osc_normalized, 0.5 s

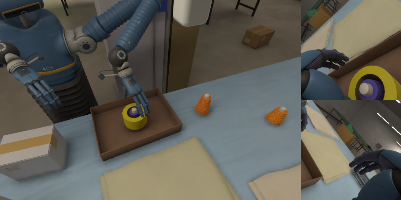R 507 80 271, 32 19 -93, 80 46 37, 116, tips 15 -27 139, 23 111 143, 6 111 142, -11 112 138. L 542 405 154, 0 -1 -100, -94 -34 0, 116, tips 16 27 139, 24 -129 135, 5 -132 140, -12 -130 133. Camera 1065 318 733, -65 22 -73, 34 94 -2

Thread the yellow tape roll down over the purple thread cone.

[-0.001, -0.002, 0.001, 0.000, 0.000, 0.000, -1.00, 0.000, 0.000, 0.000, 0.000, 0.000, 0.000, 0.000, 0.000, 0.000, 0.000, 0.000, 0.000, -0.387, -0.143, 0.438, 0.000, 0.000, 0.000, -1.00, 0.000, 0.000, 0.000, 0.000, 0.000, 0.000, 0.000, 0.000, 0.000, 0.000, 0.000, 0.000]
